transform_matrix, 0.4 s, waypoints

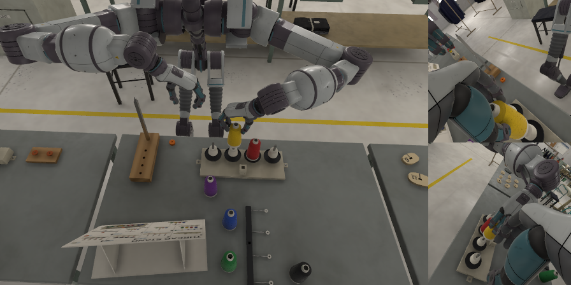R 483 1 1124, -1 0 -100, 10 100 0, 54, tips 21 21 154, 34 95 155, 9 95 154. L 502 193 1002, 2 0 -100, 34 94 0, 39, tips 21 -28 153, 34 -87 154, 8 -89 154. Base. Camera 1183 134 1850, -58 -2 -81, -5 100 0
right matrix: -0.995 0.097 -0.008 0.483 0.097 0.995 -0.001 0.001 0.008 -0.002 -1.000 1.124; gripper: 0.054; thumb: 0.021 0.021 0.154; index: 0.034 0.095 0.155; middle: 0.009 0.095 0.154
left matrix: -0.941 0.337 0.016 0.502 0.337 0.942 -0.003 0.193 -0.016 0.002 -1.000 1.002; gripper: 0.039; thumb: 0.021 -0.028 0.153; index: 0.034 -0.087 0.154; middle: 0.008 -0.089 0.154
base: 0.000 0.000 0.000

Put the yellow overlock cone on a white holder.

right matrix: -0.995 0.097 -0.008 0.483 0.097 0.995 -0.002 0.001 0.007 -0.003 -1.000 1.124
left matrix: -0.939 0.345 0.004 0.497 0.345 0.939 0.002 0.193 -0.004 0.003 -1.000 0.955; gripper: 0.025; thumb: 0.022 -0.039 0.151; index: 0.034 -0.082 0.154; middle: 0.008 -0.083 0.153
